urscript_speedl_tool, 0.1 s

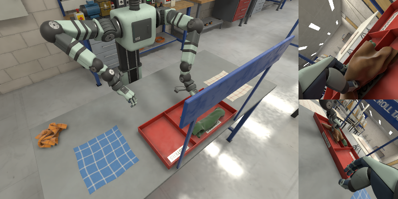R -107 630 587, 11 99 1, 85 -8 -52, 21, tips 13 23 104, 17 56 105, 3 56 106, -11 56 102. L 291 714 616, 19 94 -28, -55 34 77, 14, tips 14 -16 105, 18 -43 106, 3 -42 106, -10 -38 102. Base. Camera 770, -1 72 69, 100 1 0

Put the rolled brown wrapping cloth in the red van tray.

speedl(in_tool([0.000, 0.000, 0.000, 0.00, 0.00, 0.00]), a=5) # right
rq_move(189) # right
set_thumb([0.000, 0.000, 0.000]) # right
set_index([0.000, 0.000, 0.000]) # right
set_middle([0.000, 0.000, 0.000]) # right
set_ring([0.000, 0.000, 0.000]) # right
speedl(in_tool([0.001, 0.029, 0.017, -0.14, 0.02, -0.01]), a=5) # left
rq_move(255) # left
set_thumb([0.001, -0.010, 0.002]) # left
set_index([-0.001, 0.010, -0.011]) # left
set_middle([0.000, 0.000, 0.000]) # left
set_ring([0.000, 0.000, 0.000]) # left
set_base([0.000, 0.000, 0.00])
